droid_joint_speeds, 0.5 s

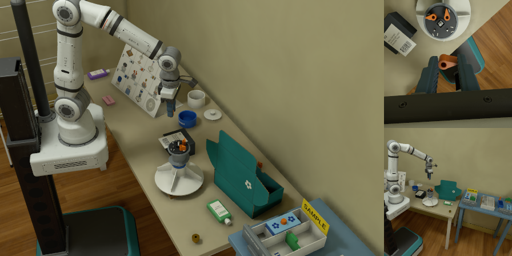R joints 24 3 117 0 59 2, 425 -160 392, 1 0 -100, -43 -90 0, 25. Torso joints 522. Base. Camera 198 -1514 1409, 17 76 -62, 98 -21 1

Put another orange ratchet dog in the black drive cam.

[0.00, 0.00, 0.00, 0.00, 0.00, 0.00, 0.86, -0.090, 0.000, 0.000, 0.000]
